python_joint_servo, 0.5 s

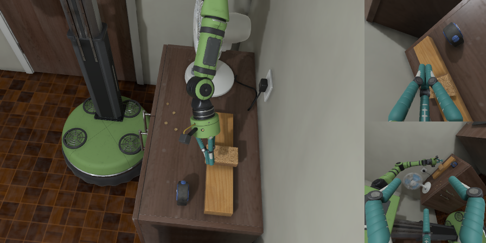R joints 35 36 -15 101 -63 81 -35, 452 -86 472, -7 98 -19, 95 0 -32, 102. L joints 55 77 -98 83 -153 22 51, 488 555 145, 59 24 -77, -3 -95 -32, 2. Torso joints 911. Camera 894 472 985, -54 -2 -84, -9 99 4
right.servo_j([0.602, 0.620, -0.255, 1.767, -1.098, 1.419, -0.603])
right.gripper.move(0.102)
left.servo_j([0.962, 1.340, -1.707, 1.450, -2.666, 0.392, 0.897])
left.gripper.move(0.002)
torso.move(0.911)

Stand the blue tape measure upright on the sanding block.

right.servo_j([0.604, 0.620, -0.255, 1.764, -1.098, 1.420, -0.604])
left.servo_j([0.998, 1.294, -1.742, 1.418, -2.611, 0.326, 0.765])
left.gripper.move(0.061)
